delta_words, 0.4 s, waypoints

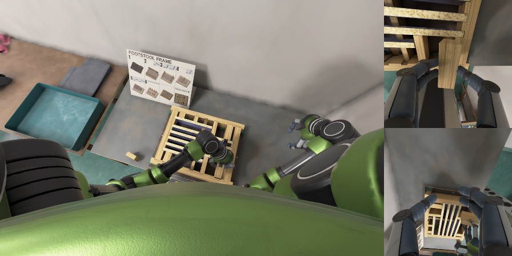R 421 665 215, 0 100 0, -3 0 -100, 42, tips 0 -31 145, 12 29 147, -12 29 147. L 139 815 123, 7 99 -14, 94 -11 -32, 30, tips 0 24 145, 12 -23 147, -12 -23 147. Base. Head 0 69. Camera 1778, 0 93 36, 100 0 0

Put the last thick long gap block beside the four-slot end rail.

R right 0 open 1t500499501i500500500m500500500 L right 8 down 14 near 5 ccw 2 tipright 1 close 15t500477491i500520493m500521492 B500500500
